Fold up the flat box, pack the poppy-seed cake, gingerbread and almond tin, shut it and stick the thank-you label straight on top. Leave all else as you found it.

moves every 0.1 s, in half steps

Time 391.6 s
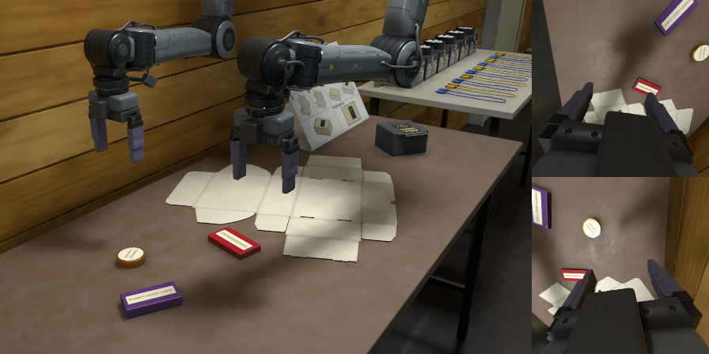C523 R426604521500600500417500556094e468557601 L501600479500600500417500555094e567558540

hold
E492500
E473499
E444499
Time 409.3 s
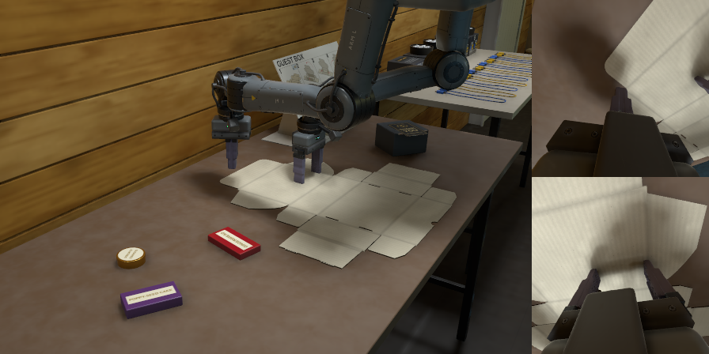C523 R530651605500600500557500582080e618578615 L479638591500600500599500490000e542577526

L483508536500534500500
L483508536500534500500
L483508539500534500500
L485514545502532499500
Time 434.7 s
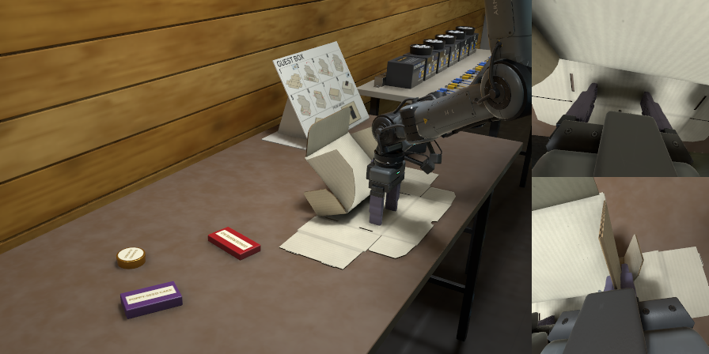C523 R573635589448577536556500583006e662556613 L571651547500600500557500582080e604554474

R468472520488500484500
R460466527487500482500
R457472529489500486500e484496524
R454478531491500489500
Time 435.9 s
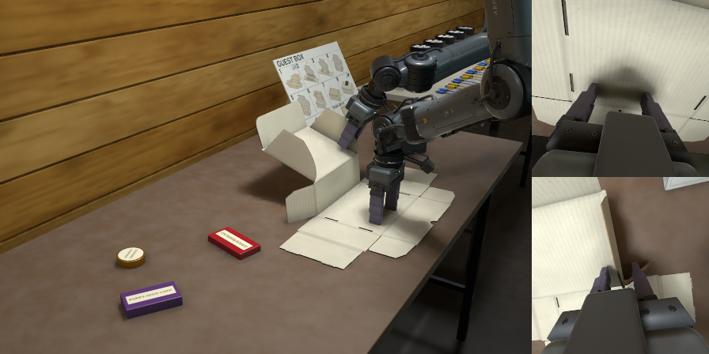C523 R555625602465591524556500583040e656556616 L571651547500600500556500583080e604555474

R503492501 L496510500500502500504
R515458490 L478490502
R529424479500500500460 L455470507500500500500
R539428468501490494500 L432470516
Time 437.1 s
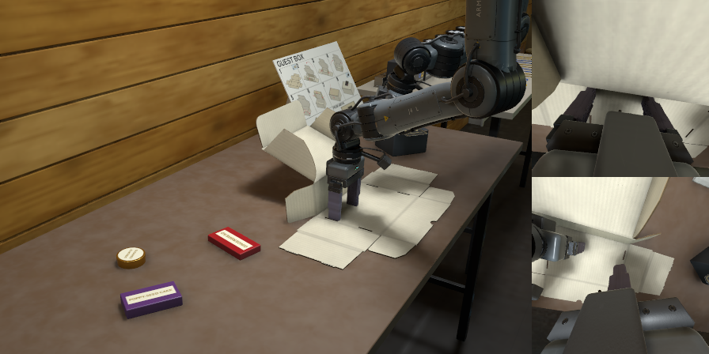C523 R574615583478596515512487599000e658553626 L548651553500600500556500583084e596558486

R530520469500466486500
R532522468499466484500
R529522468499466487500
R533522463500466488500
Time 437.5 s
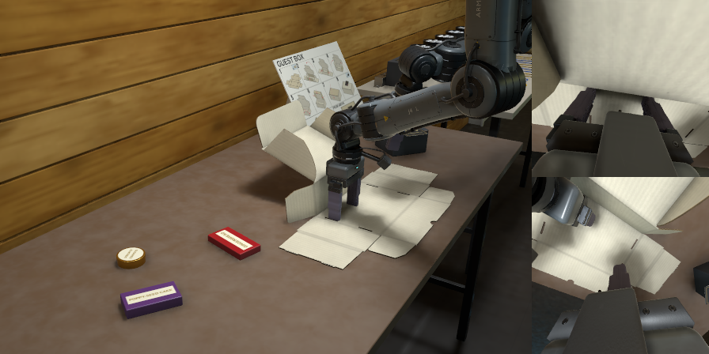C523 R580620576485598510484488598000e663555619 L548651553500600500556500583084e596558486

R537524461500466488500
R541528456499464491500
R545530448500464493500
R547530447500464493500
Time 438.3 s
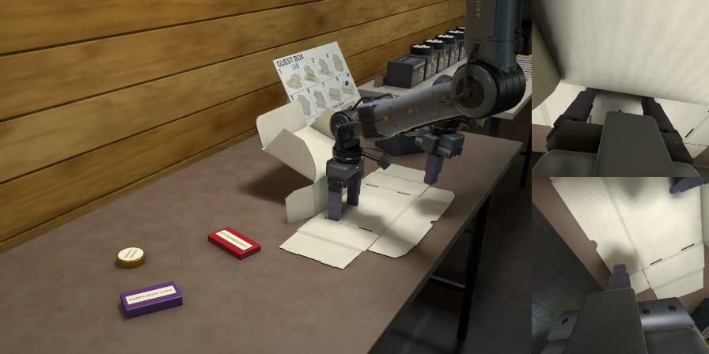C523 R600634553494600504433493574000e662556616 L548651553500600500556500583084e596558486

R545536448499464494500
R541554456499472494500
R531570467498480497500
R519548481499488498500
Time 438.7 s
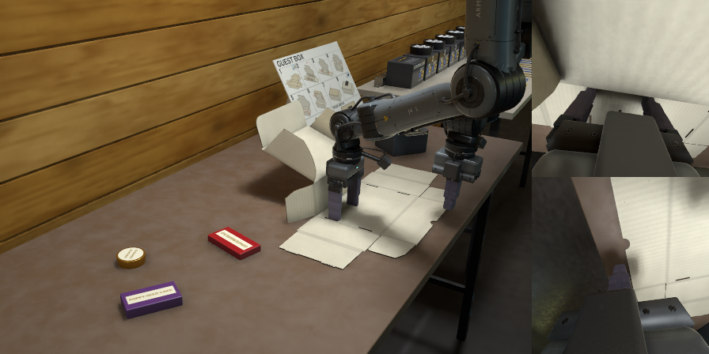C523 R609646543497600502418496557000e660557610 L548651553500600500556500583084e596558486

hold
hold
hold
R495518508
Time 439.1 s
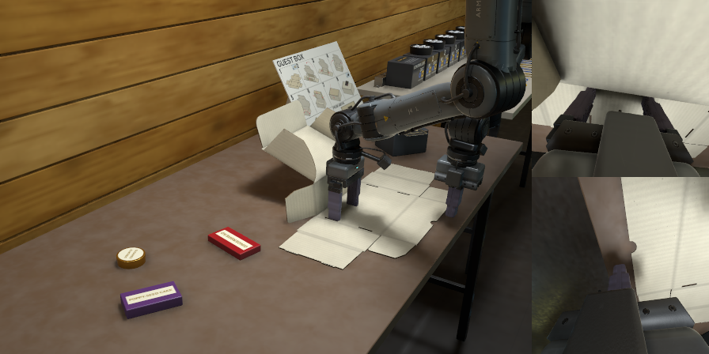C523 R609647542497600502417496556000e660557609 L548651553500600500556500583084e596558486

R489534512
R486524511
R487506510
R484502512
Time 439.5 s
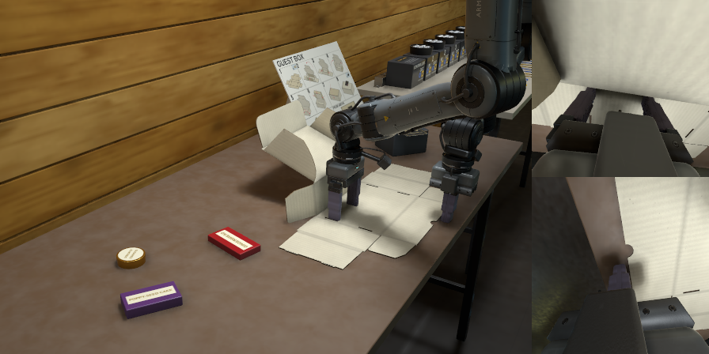C523 R608652544497600502417497556000e659557607 L548651553500600500556500583084e596558486

R482502513
R489502509
hold
R491496508
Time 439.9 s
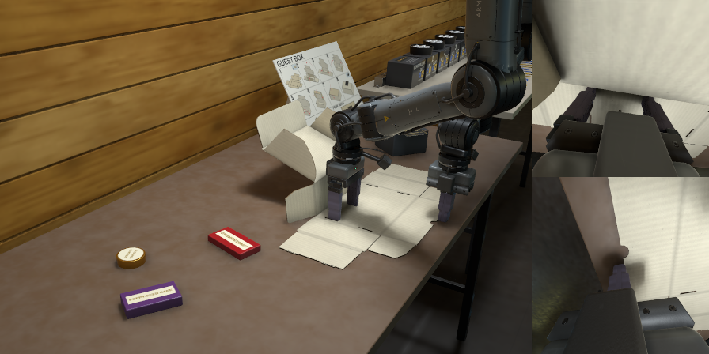C523 R606652544498600501417498556000e659557607 L548651553500600500556500583084e596558486

R489490509
R490480506
R490474504
R489472505498500504500
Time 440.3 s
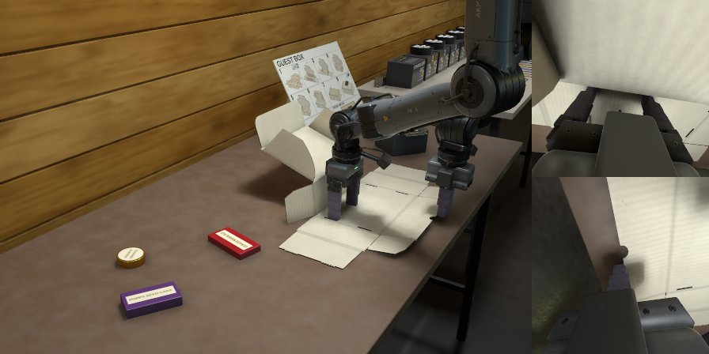C523 R606649545498600502417497556000e660557608 L548651553500600500556500583083e596558486

R485470507496500505500
R480460513493502507500
R471452518489502509500
R463454523489502512500
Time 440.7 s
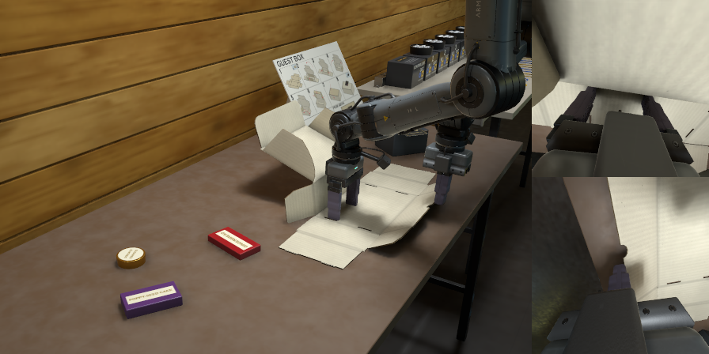C523 R603641547495600496417498556000e664556612 L548651553500600500556500583084e596558487

R456460528489502512500
R449468532489500509500
R446478534491500508500
R445492537
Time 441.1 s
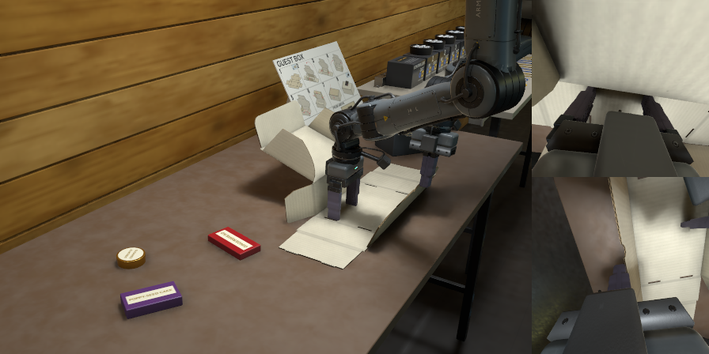C523 R594633553489599487417498556000e670555612 L548651553500600500556500583084e596558487

R447504536
R451514535
R455524533
R460534530
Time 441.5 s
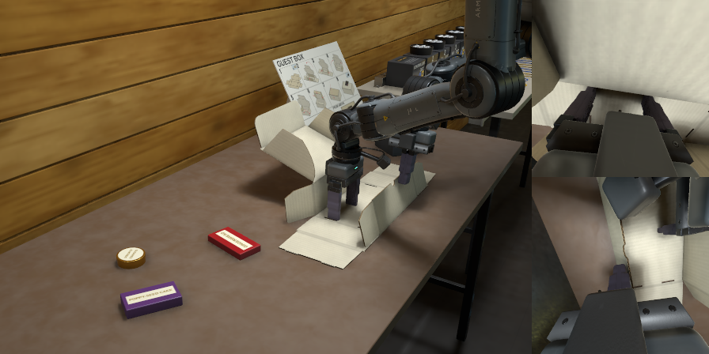C523 R583636560488598487417497556000e666556608 L548651553500600500556500583084e596558487

R466538526
R478530518
R490520511
R492520510
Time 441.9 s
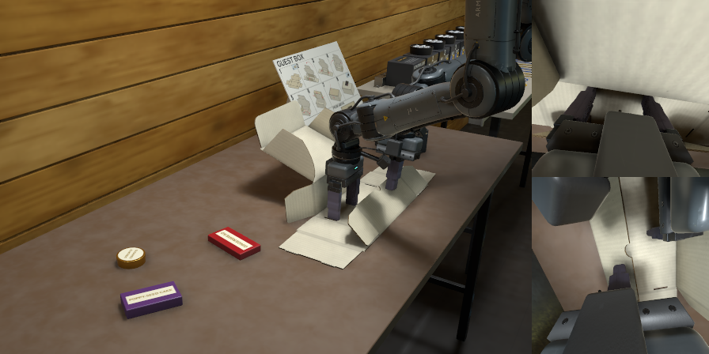C523 R578641563488598487417497556000e661557607 L548651553500600500556500583084e596558487

R492522510
R492524510
R492526510
R494524509
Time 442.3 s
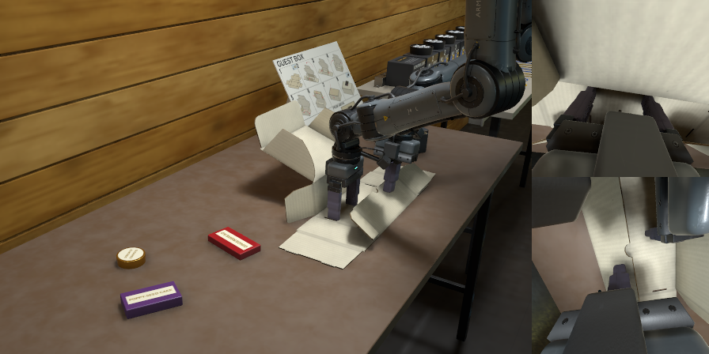C523 R577643564488598487417497556000e660557607 L548651553500600500556500583084e596558487

hold
hold
hold
hold
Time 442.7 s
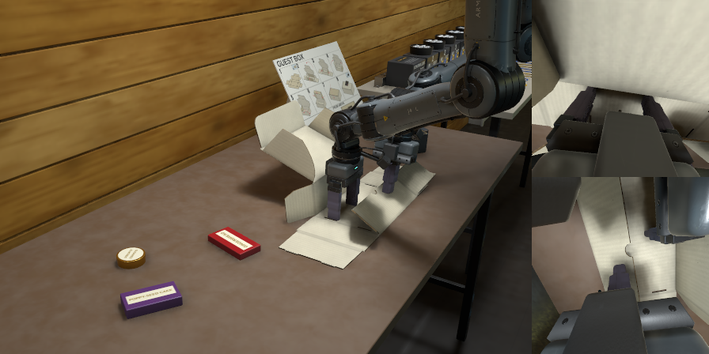C523 R576643564488598487417497556000e659557607 L548651553500600500556500583084e596558487

hold
hold
hold
hold
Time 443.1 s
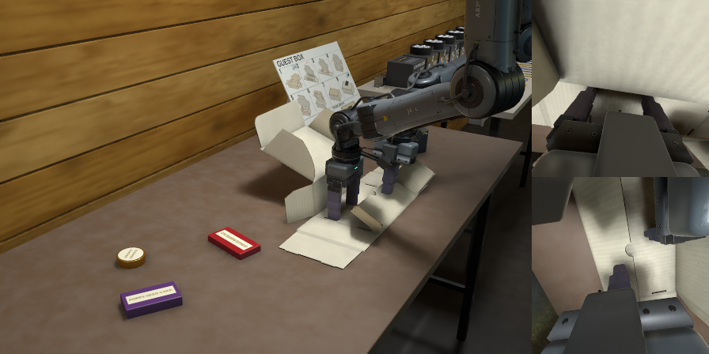C523 R576644564488598487417497556000e659558607 L548651553500600500556500583084e596558486

hold
hold
hold
hold
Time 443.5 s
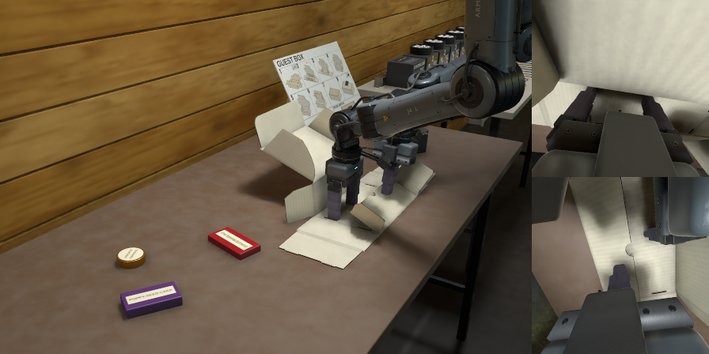C523 R576644564488598487417497556000e659558607 L548651553500600500556500583084e596558486

hold
hold
hold
hold
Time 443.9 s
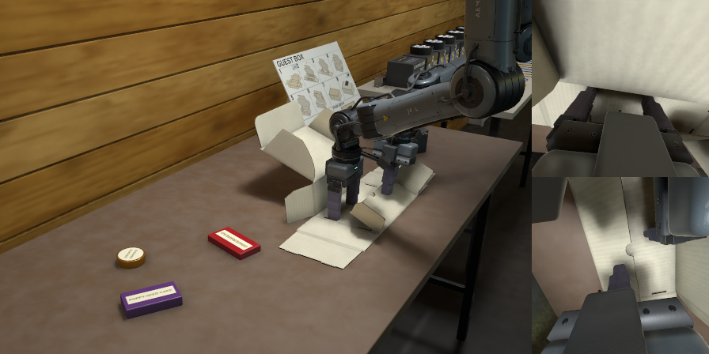C523 R576645564487598487417497556000e659558607 L548651553500600500556500583084e596558487

R525474487
R550442471
R570440457502500499500
R572446453503502498500
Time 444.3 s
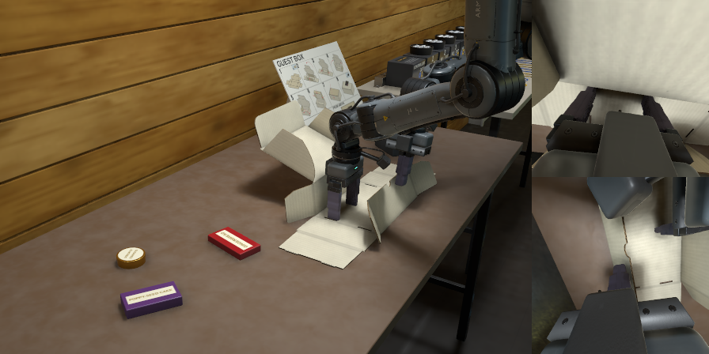C523 R585635559488599488417496556000e667556609 L548651553500600500556500583084e596558486

R569454459508508495500
R563464472511516491500
R550480493507526493500
R536494508504532495500
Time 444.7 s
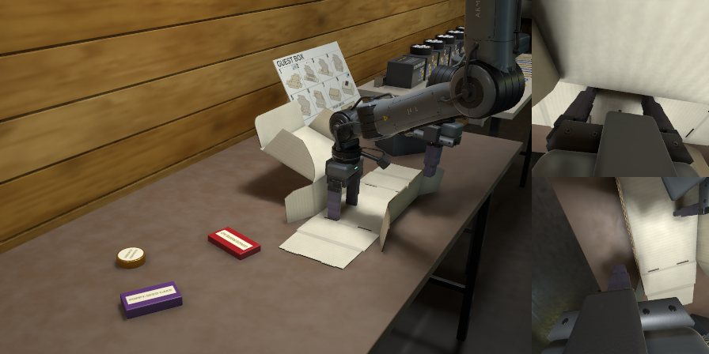C523 R598627553491599495425496566000e668554616 L548651553500600500556500583084e596558487

R527502516502534496500
R522504517502534499500
R523504518502536499500
R522504520500536500500
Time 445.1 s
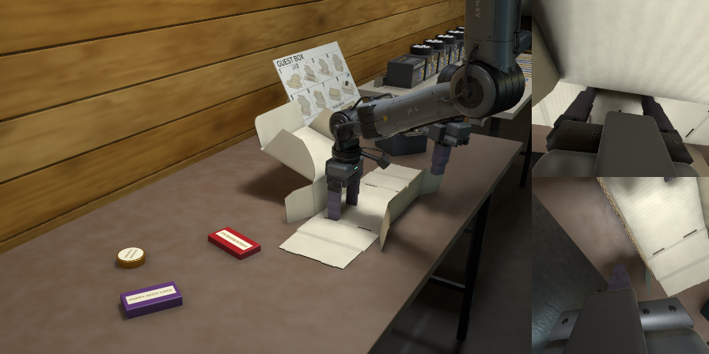C523 R603628557492600499445496584000e670553620 L548651553500600500556500583084e596558486

R522504517501534502500
R523504518503534501500
R522504520503534501500
R523506518501534502500
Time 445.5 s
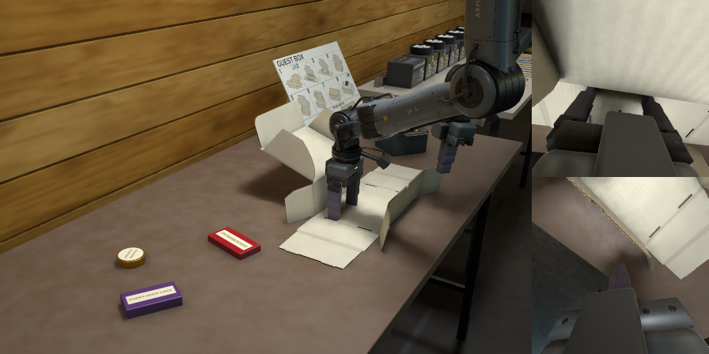C523 R608628561491600503469495595000e670551625 L548651553500600500556500583084e596558486

R522506520501536502500
R523508518501536502500
R524512520499534503500
R525518525499534503500
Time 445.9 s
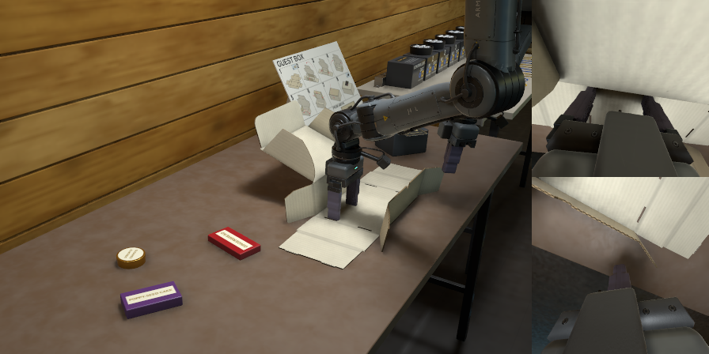C523 R613630565491599505497494600000e673550627 L548651553500600500556500583084e596558486

R527524528499534503500
R527530532500534504500
R529534531499534506500
R529536531499534506500
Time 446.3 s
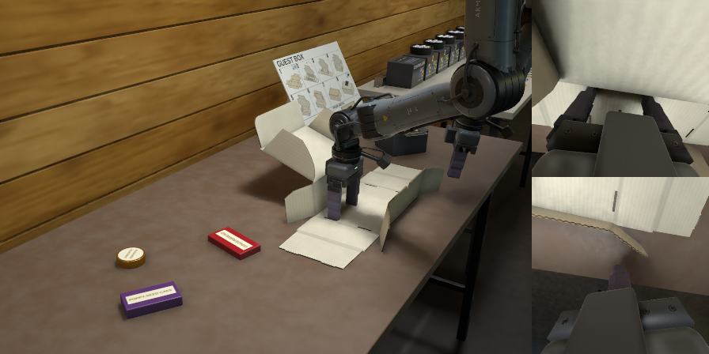C523 R619636572489599507523495597000e681547626 L548651553500600500556500583084e596558486

R530536533499534506500
R526534531498534508500
R521534522498534508500
R505534508499532506500
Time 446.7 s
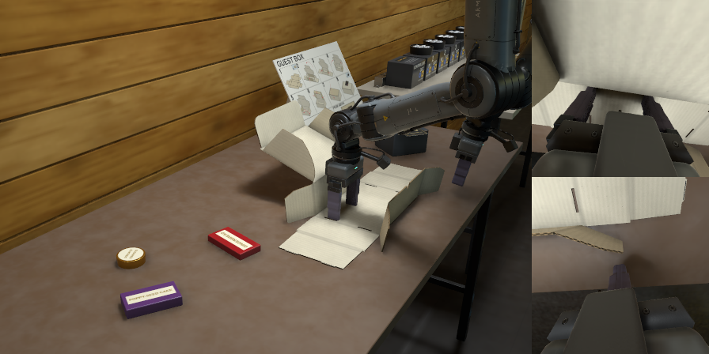C523 R624644578486599509548499587000e690545622 L548651553500600500556500583084e596558486

R471524476499520503500
R444512455
R447502495
R465500553499500498500
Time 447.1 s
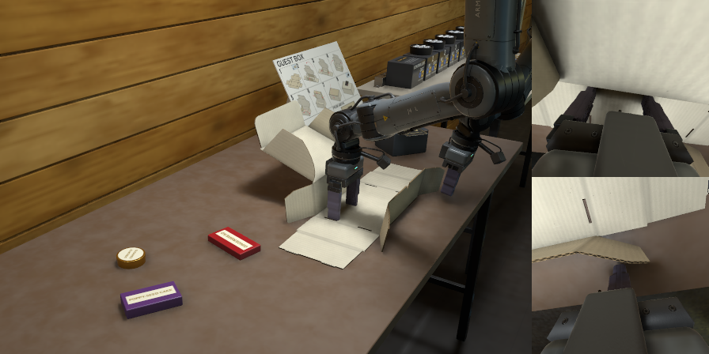C523 R615648574485598510556500583000e684550615 L548651553500600500556500583084e596558487

R466500578498500497500e507490522
R451500566496500498500e497498511
R434500546493500500500
R426500525491500501500
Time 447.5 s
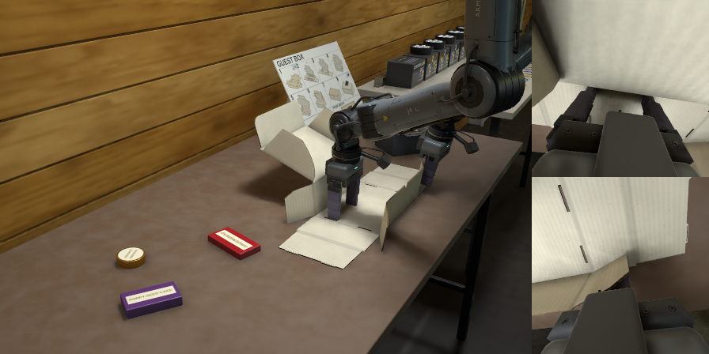C523 R604648588487599507556501583000e684550616 L548651553500600500556500583084e596558486

R422498499489498497500
R425498474487498491500
R436500450487500487500
R453500435490500485500
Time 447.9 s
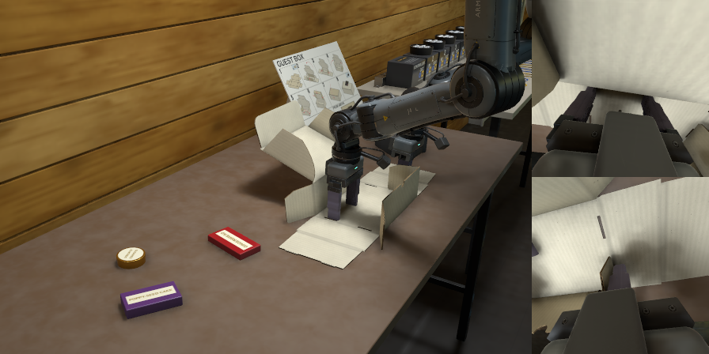C523 R588648583493600498556506583000e672555604 L548651553500600500556500583084e596558486

R477500425
R497500424501500494500
R508500453
hold
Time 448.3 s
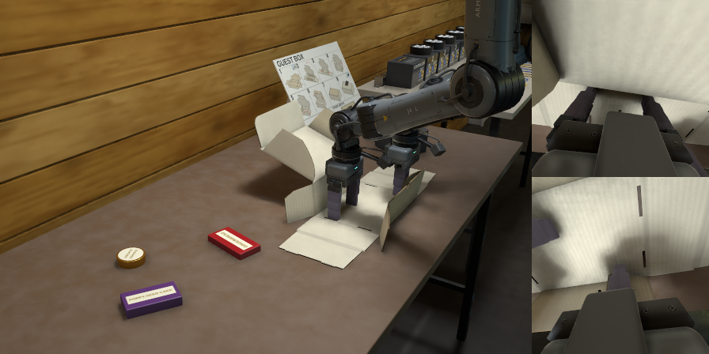C523 R585648569498600497556503583000e665557600 L548651553500600500556500583084e596558487

R502500499
hold
hold
hold
R502502499
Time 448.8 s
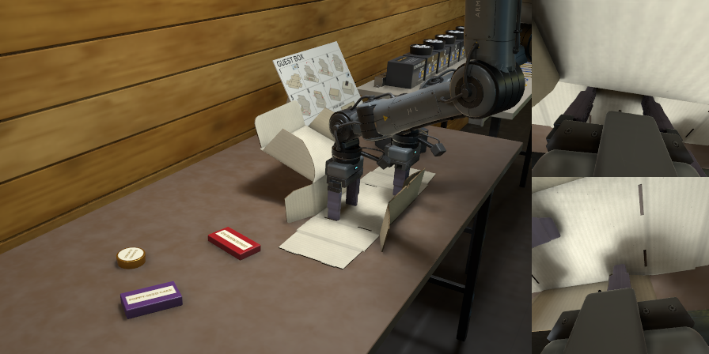C523 R585648569498600497556503583000e665557600 L548651553500600500556500583084e596558487

R502502496
hold
hold
hold
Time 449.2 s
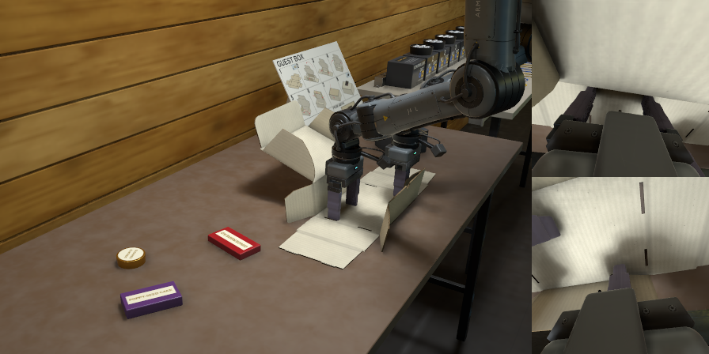C523 R585648568498600497556504583000e664557599 L548651553500600500556500583084e596558487

R503500543499500503500
R506500586499500506500
R523500601502500503500
R530496594504500502500e541488531
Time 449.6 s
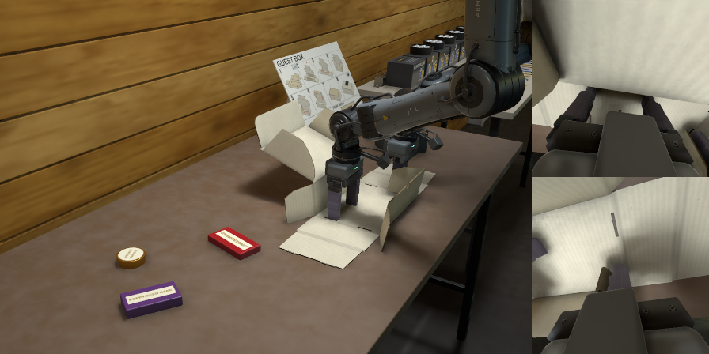C523 R587648583496600497556505583000e671556602 L548651553500600500556500583084e596558486

R513492593498500501500e523492507
R487488593488500500500e495502470
R465486583480498505500e465512448
R456486584474498511500e438516449
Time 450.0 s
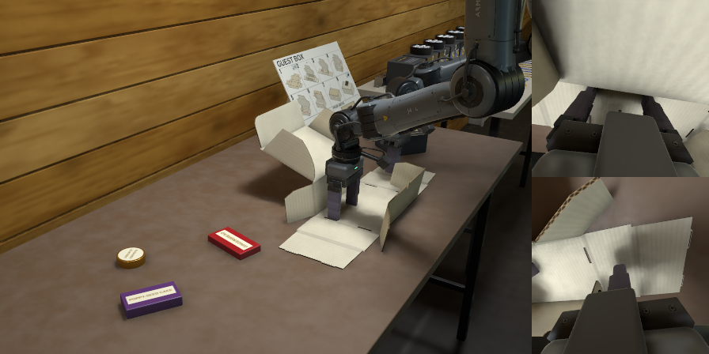C523 R585645603493599489555513582000e670556598 L548651553500600500556500583084e596558487

R453488583471500514500e409514472
R449490581472500512500
R437492570476498508500
R427492553482498504500
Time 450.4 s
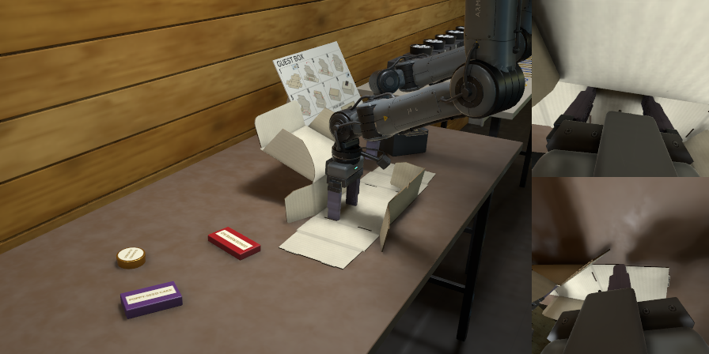C523 R573643620484594469553535578000e648558598 L548651553500600500556500583084e596557487

R419492522488498503500
R425496486494498501500
R440500445
R468502426
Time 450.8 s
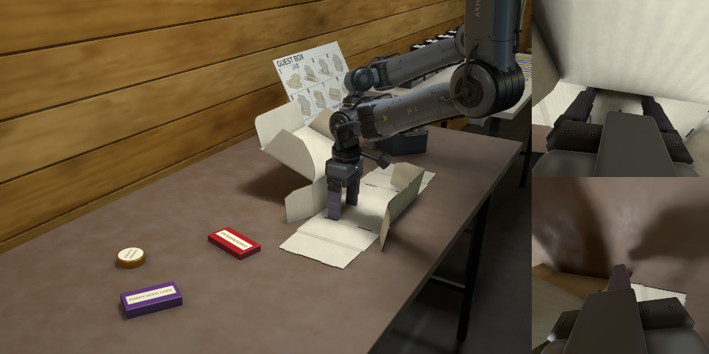C523 R556642618483591463551540576000e634556603 L548651553500600500556500583084e596557486

R518508453503500498500
R561514495508500495500
R581520506514500489500
R579522491518500487500
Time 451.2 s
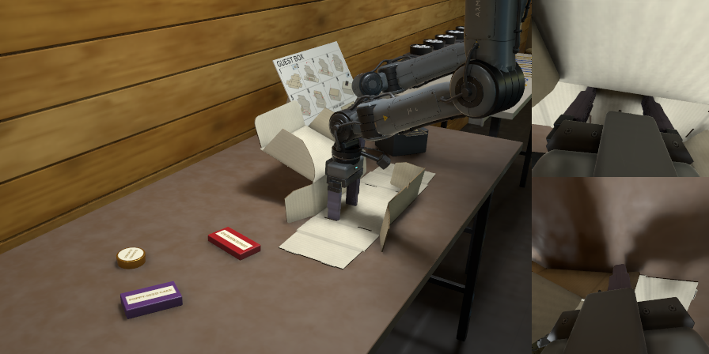C523 R566645612488594468552533578000e644558598 L548651553500600500556500583084e596557487

R570520473519502488500
R561514457518502496500
R542508443517502501500
R524504433517502504500
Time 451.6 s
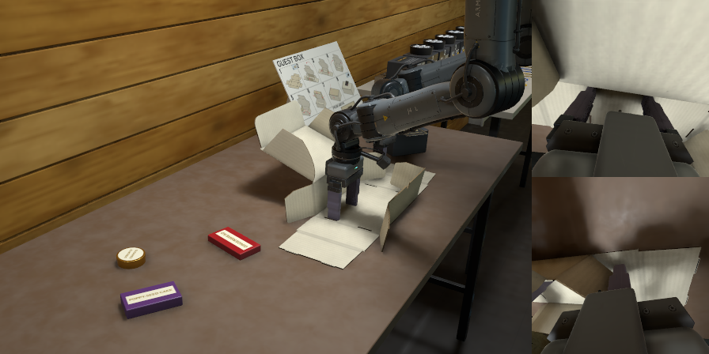C523 R578648603492598482555519581000e662558596 L548651553500600500556500583084e596557487

R501500426517502504500
R485500427517502504500
R465500437517502504500
R453500447517500504500
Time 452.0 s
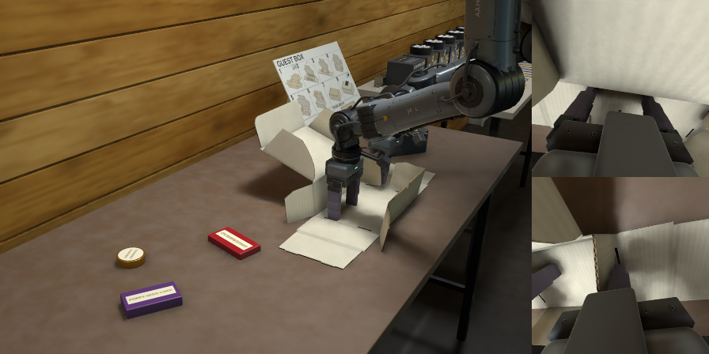C523 R575648588489599495556510582000e664557601 L548651553500600500556500583084e596557487

R437500464517500504500
R433498480514500503500
R455498493508500502500
hold
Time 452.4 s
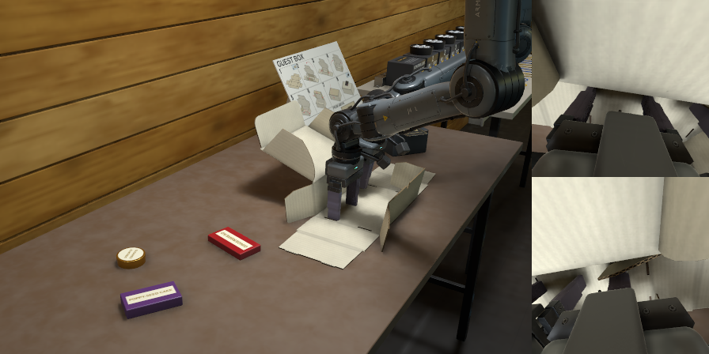C523 R563648582487599505556503583000e650558603 L548651553500600500556500583084e596557487

hold
hold
R501500502
R507500503498500501500
